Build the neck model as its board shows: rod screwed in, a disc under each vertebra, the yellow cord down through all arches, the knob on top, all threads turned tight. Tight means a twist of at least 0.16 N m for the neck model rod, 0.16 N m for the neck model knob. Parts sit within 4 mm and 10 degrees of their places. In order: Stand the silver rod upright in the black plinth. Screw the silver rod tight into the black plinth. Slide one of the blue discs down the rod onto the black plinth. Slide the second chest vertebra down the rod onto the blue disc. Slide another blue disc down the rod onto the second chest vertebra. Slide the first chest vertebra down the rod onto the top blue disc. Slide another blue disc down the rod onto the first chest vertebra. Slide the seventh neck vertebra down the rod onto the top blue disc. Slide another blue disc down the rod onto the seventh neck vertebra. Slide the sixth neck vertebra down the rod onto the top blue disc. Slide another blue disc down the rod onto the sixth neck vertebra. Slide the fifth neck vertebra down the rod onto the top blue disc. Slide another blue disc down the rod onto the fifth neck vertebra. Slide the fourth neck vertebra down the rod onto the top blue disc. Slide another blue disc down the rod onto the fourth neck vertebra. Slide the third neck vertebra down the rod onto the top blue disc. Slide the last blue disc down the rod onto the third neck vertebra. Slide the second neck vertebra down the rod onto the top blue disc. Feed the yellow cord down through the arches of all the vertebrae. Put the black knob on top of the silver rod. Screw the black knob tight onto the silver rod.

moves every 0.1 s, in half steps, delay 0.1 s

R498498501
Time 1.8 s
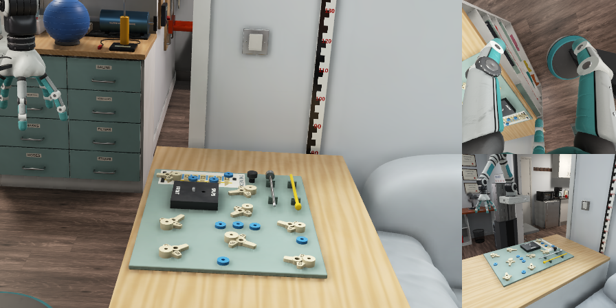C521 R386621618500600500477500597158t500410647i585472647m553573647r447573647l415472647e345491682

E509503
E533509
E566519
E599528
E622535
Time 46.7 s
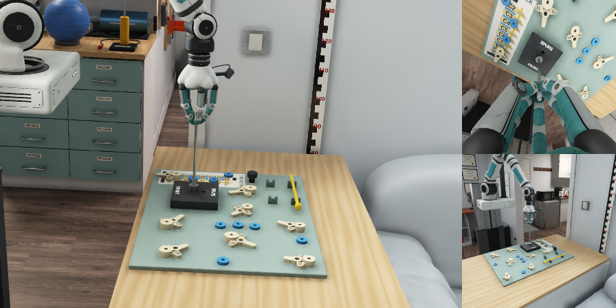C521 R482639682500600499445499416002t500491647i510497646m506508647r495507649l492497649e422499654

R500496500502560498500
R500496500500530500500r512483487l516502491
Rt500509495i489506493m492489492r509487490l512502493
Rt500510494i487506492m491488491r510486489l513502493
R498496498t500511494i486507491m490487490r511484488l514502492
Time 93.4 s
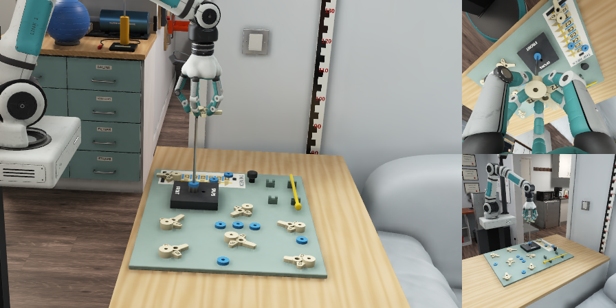C521 R485633682501600500600499502045t500468646i523492646m517524646r483524646l477492647e398532643

R500510498
R498508498
R498508498
R498508498
hold
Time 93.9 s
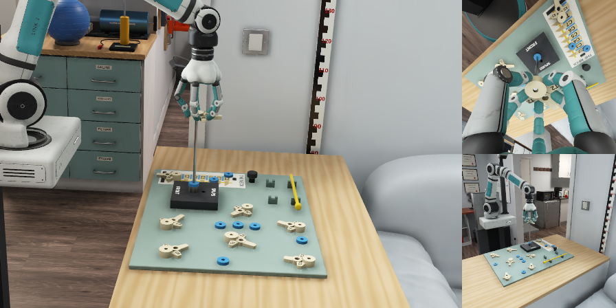C521 R485635682501600500600499502045t500468646i523492646m517524646r482524646l477492647e399532643

hold
R498502496
R496500496
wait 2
R498502498
R498502498
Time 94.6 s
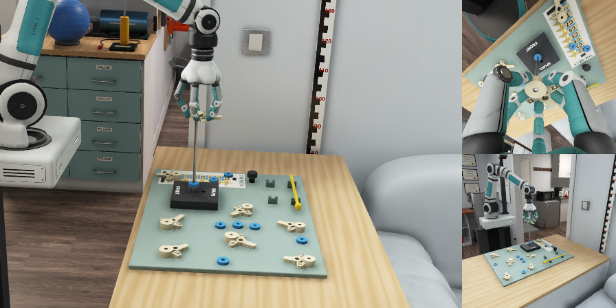C521 R485635682501600500600499502045t500468646i523492646m517524646r482524646l477492647e399532643

hold
hold
hold
Rt500494500i491501496m502502499r498502499l511503495
hold
Rm502502499
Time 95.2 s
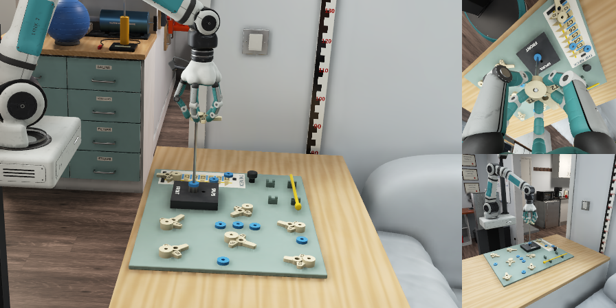C521 R485636682501600500600499502049t500465646i524492646m519525646r481525646l477492647e399532643

Rt500496500m502503499r498502499
Rt500501500m502504500r498503500l511502495
Ri494501498m503504501r497504501l507501497
hold
hold
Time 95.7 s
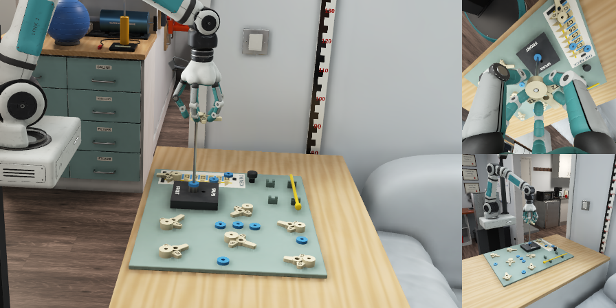C521 R485636682501600500600499502057t500464646i524492647m522530646r478530646l476493647e399532643

hold
R498510498500500496500
R496522498500500490500
R494530498500500478500
R492534498500502466500
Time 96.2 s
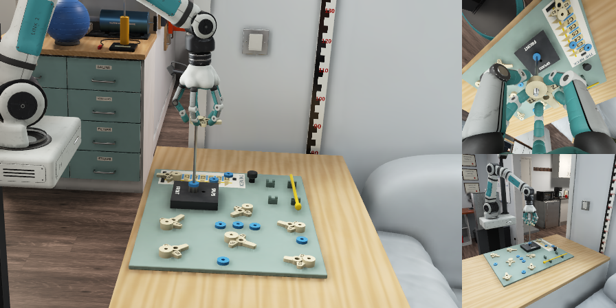C521 R485640682509600499600491502058t500464646i524492647m522530646r478530646l476492647e397532643

R492534496501502460500
R492532496501502460500
R494530498499502460500
R494530498499502462500
R494528498500500468500
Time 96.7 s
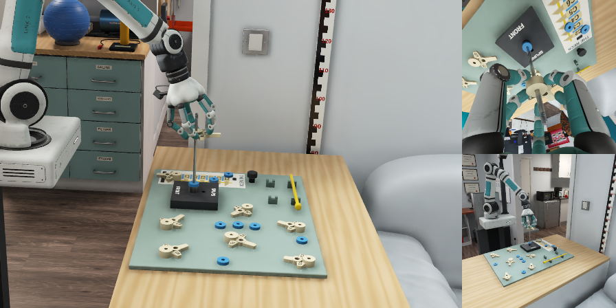C521 R484649681543590498590457500058t500464646i525492647m522530646r478530646l477492647e388530640

R494524498500500474500
R496522496500500478500l505502498
R498524498500500482500
R498536498502502488500
R500552498502502492500
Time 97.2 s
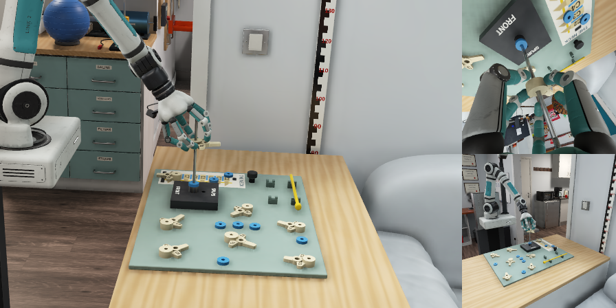C521 R483657682559581499581441500058t500464646i525492647m522530646r478530646l476492647e391531643

R502570498
R502582498502502498500
R500582498
R500574498
R500552498
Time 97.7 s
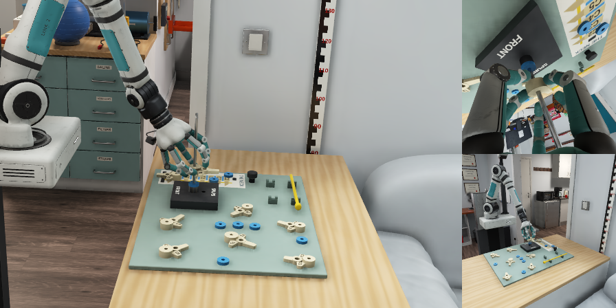C521 R483678682560580499580440499058t500464646i524491647m522530646r478530646l476492647e407537655

R500530498
R500512498
hold
hold
Ri503499499l497499499
hold
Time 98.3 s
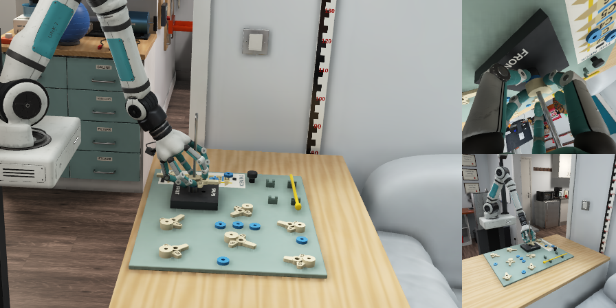C521 R483682682560580499580440498058t500464646i525492647m522530646r478530646l476493647e411539658

hold
Ri503499499l497499499
Rt500498500i503499500m500501500l497499500
Rt500497500i504499500l496499500
Rt500496501i505499501m500501501l496498501
Ri505499501l496498501
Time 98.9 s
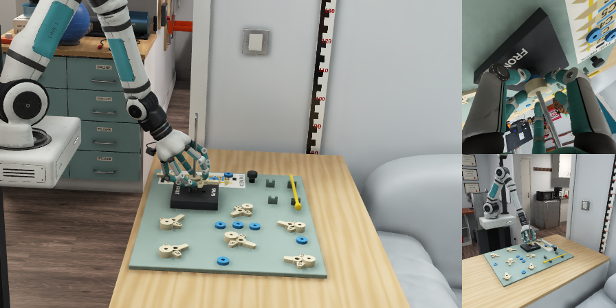C521 R484682682560580499580440498060t500462646i530490646m522531646r478530646l471491646e411539658

Ri505499501r499501501l496498501
Ri504498500l496499500
Ri504499500r500501500l496499500
Rl496499500
hold
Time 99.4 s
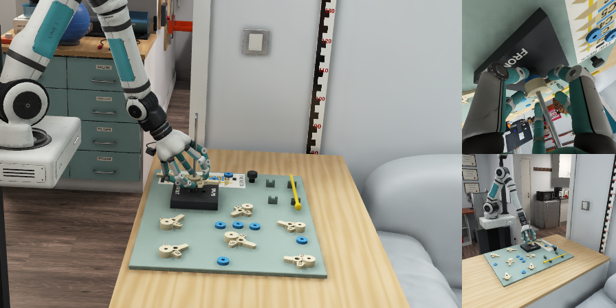C521 R484682682560580499580440498062t500460647i536488646m523531647r477531647l465489646e411539658

hold
R500500498
hold
hold
hold
R488494496500500510500m499499500
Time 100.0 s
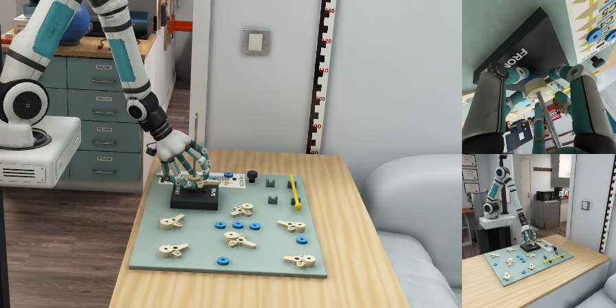C521 R484682682560580499580440498062t500460647i537488647m523531647r478531646l463488647e411539658

R476488496500500522500t500504499i495501499m496495498r503496499l505502499
R472486496500500524500t500501500i499500500m500499500r500499500l501500500
R476488500502500520500t500502499i497500499m499498499r501498499l503501499
R480492500500500516500t500501501i501500501m502502501r499501501l499500501
R480492500500500516500
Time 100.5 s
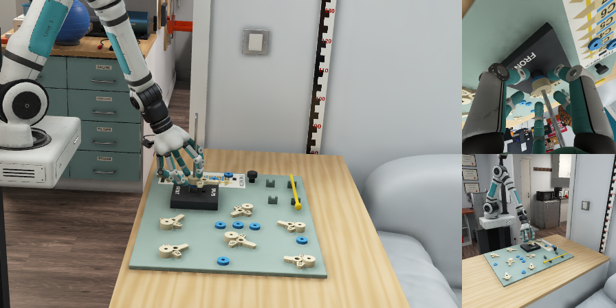C521 R478680681546589499589454498057t500462646i535489646m521529646r479529646l466489646e406536653

R480492500500500518500
R480490500502500518500
R480492500502500516500
R480492500500500516500
R478492500500500518500
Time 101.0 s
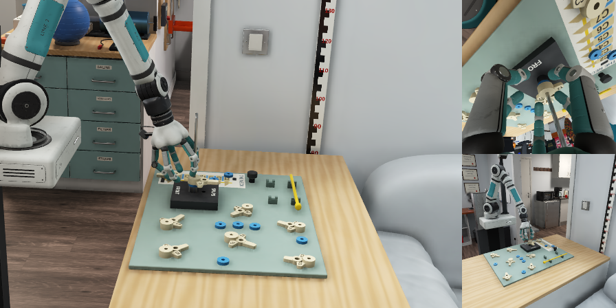C521 R473678682533595499595467498059t500463647i536489647m522530647r478531647l464489647e404535651

R478492500500500518500
R472492516502500518500
R451492551502498524500
R447494583502498524500
R475498604500498518500
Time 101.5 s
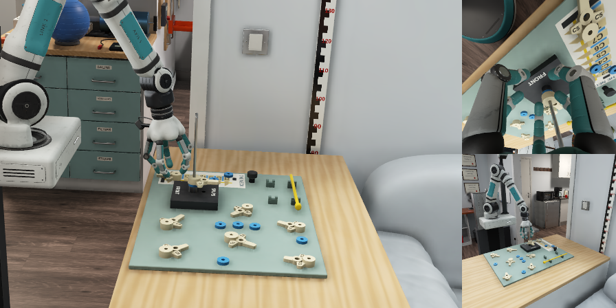C521 R463676689514599500599486499059t500463647i536489647m522530647r478531647l464489647e403535653

R517500604500498512500
R563502587500498510500
R595502563502500508500
R613502544502500506500
R612508530502498506500
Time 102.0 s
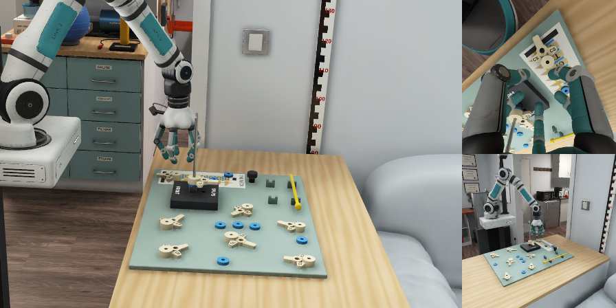C521 R476677713504600499600496500059t500463647i536489647m522530647r478531647l464489647e418546666

R602526519502498504500
R578540511502500502500
R540540505500500500500
R510530500
R498514498
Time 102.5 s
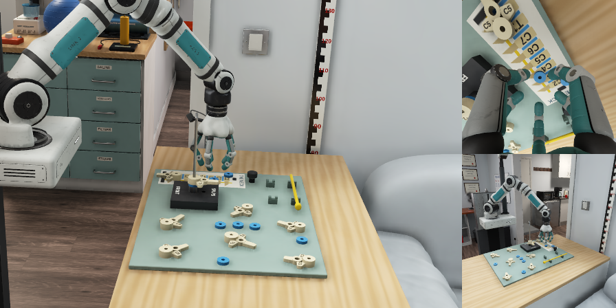C521 R496685717500600499600500501059t500463647i536489647m522530647r478531647l464489647e431558672

R498502498
R498498498
hold
R498502498t500504500i496501500m498497500r502497500l504501500
R498516498t500506500i494501500m496496500r503495500l506502500
R496528498t500506500i494502500m496496500r503495500
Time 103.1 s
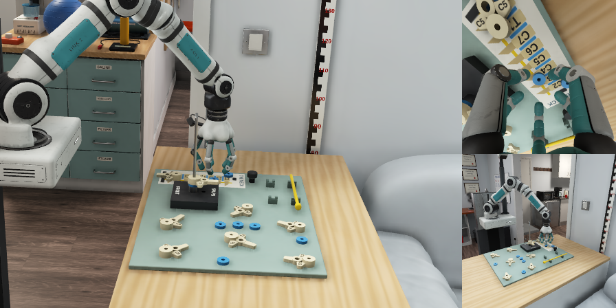C521 R496687717501600500600499501056t500465647i534489647m522529647r479529647l466489647e432559672

R496534500t500506500i494502500m496495500r504495500l506502500
R498532500t500506500i494502500m497495500r504495500l506502500
R498524498t500506500i494502500m497495500r504495500l506502500
R498514498t500506499i494502499m497495499r504495499l506502499
Rt500506499i494502499m496495499r504495499l506502499
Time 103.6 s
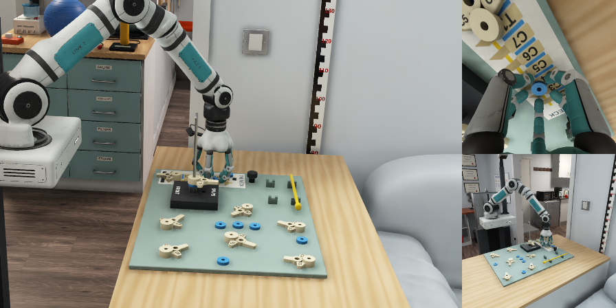C521 R496695717501600500600499501038t500474647i526492647m516522647r484522647l474492647e435563674

Rt500506500i494502500m497496500r503495500l506502500
Rm497496500r503496500l505501500
Rt500504500i496501500m497496500r503496500l505501500
Rt500500499i495502500m497496500r500500499l506501500
Ri495502500m500500499l501500500
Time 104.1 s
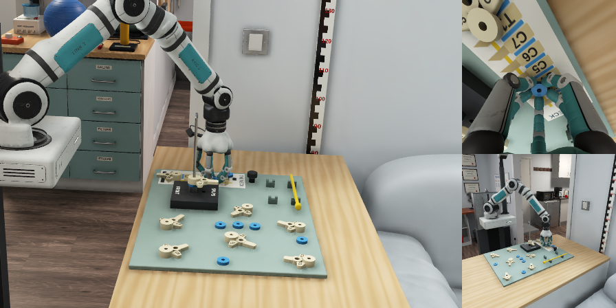C521 R496696717501600500600499501026t500480647i519494647m513517647r487518647l481494647e435563674

Rt500502499i498501499m499498499r502497499l502501499
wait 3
Rr501498499
Ri499500499
Rt500502499
hold
R498496498
R498484498
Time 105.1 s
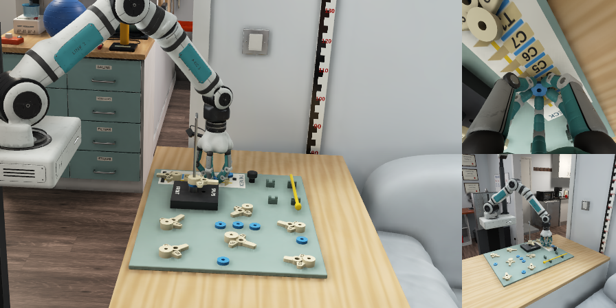C521 R496696717501600500600499501025t500480647i519494647m513517647r488517647l481494647e435563674

R498462496
R498430494
R494406490
R490390480
R486382470
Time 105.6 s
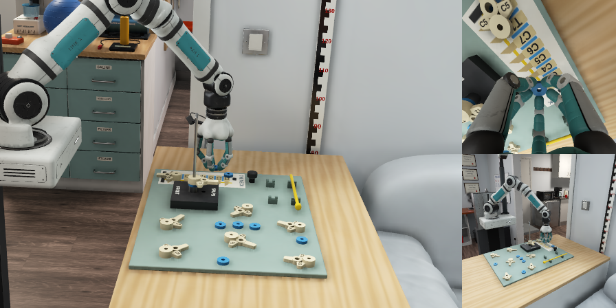C521 R495680716501600500600499501025t500480647i519494647m513517647r488517647l481494647e427553668

R485378464500500502500
R485380462
R485382460
R483382458
R481384454
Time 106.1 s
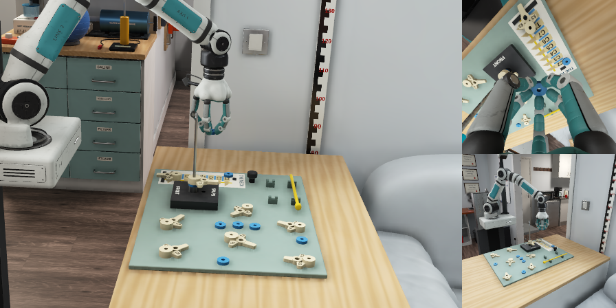C521 R492648706501600500600499501025t500480647i519494647m513517647r488517647l481494647e412539655

R477394444
R473410426
R469438418
R469478422
R475512438
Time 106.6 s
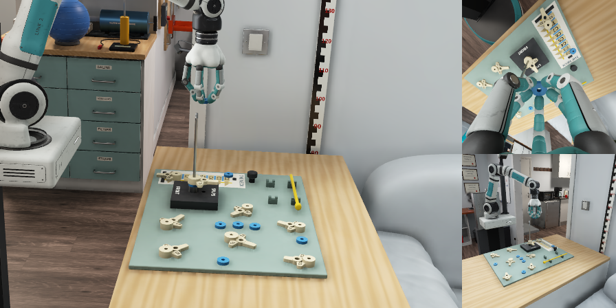C521 R485625688500600500600500501025t500480647i519494647m513517647r488517647l481494647e397532643

R487528464
R494528484
hold
R498502496
hold
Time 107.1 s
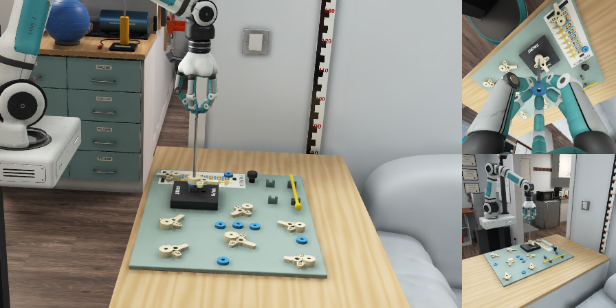C521 R483630682500600500600500501025t500480647i519494647m513517647r488517647l481494647e396531642

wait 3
R496500500
R496502500
R496504500
R498508498
R498510498
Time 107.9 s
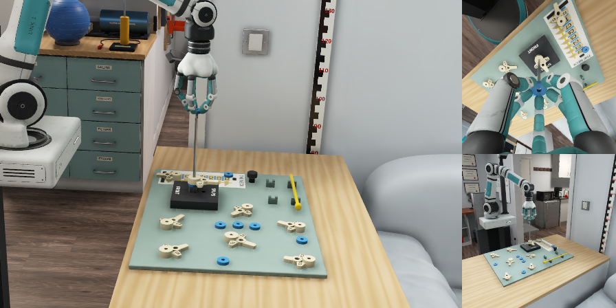C521 R482631682500600500600500501025t500480647i519494646m513517647r488517647l481494647e396532642

R498510498
R498512498
R498512498t500501500i499501500l502501499
R498510498
R498510498
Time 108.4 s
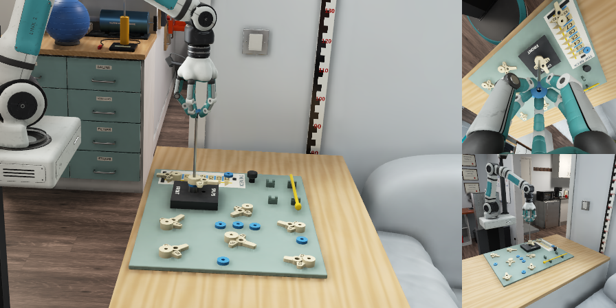C521 R482634682500600500600500501022t500482646i518494646m512516647r489515646l481494647e397532643

R500510498
R500498498
hold
Rl501499500
hold
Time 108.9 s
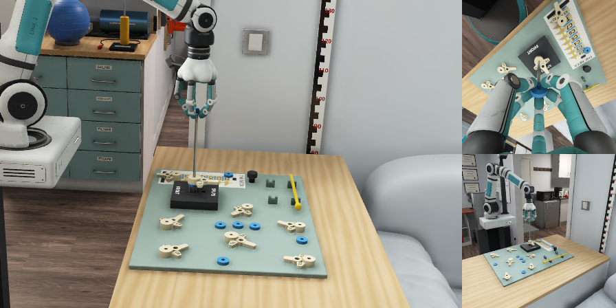C521 R482634682500600500600500501022t500481646i518494647m512516647r489515646l482495647e397532643

hold
hold
Rt500503499i497501499m498498499r502498499l503500499
Rt500504498i496502498m497497498r502497498l504501498
hold
R498496498
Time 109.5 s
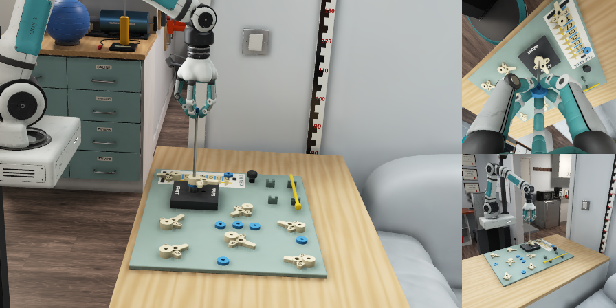C521 R482634682500600500600500501019t500482646i517494646m510515646r490513645l483495646e397532643

R498492498m499497499l504500498
R498490498
R498486498
R498482498i496502498r501499500l504499499
R498480498t500503499
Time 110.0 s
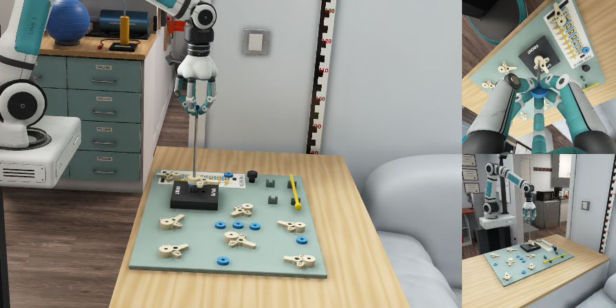C521 R482631682500600500600500501018t500482646i517494646m510515646r491513644l483495646e396531642

R496478498m500496499
R498476498
R498478496
R498486496t500504498i496502498m500496498
Rr500499500l505499498
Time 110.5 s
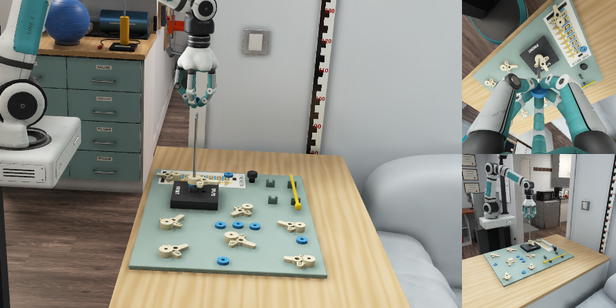C521 R482627682500600500600500501017t500483646i517494646m510515646r492512644l483495647e394531641

hold
Ri495503497
R500500500500500498500
R504502514496500494500
R512508532490500486500
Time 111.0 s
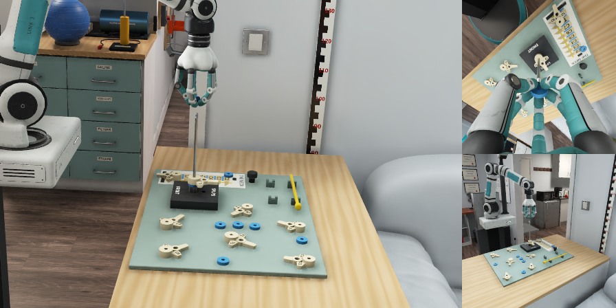C521 R483627683502600499600498500017t500483646i516495646m510515646r492511644l483495646e395531642

R523528556482500476500
R529550574476500470500
R529572574478500468500
R525586564480498472500
R521594552484498476500
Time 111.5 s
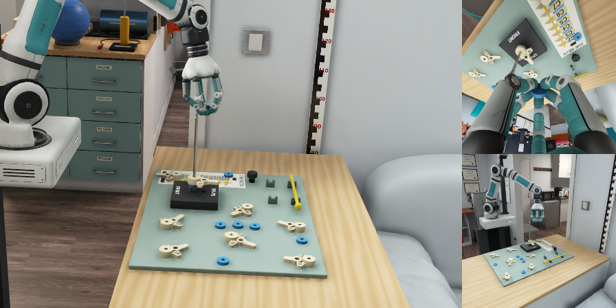C521 R491642700526595480597474503017t500483646i516495646m510515646r492511644l483495646e404536655

R519600546486500478500
R517602542488500480500
R515604540488500482500
R513606536488500484500
R512606532490500484500
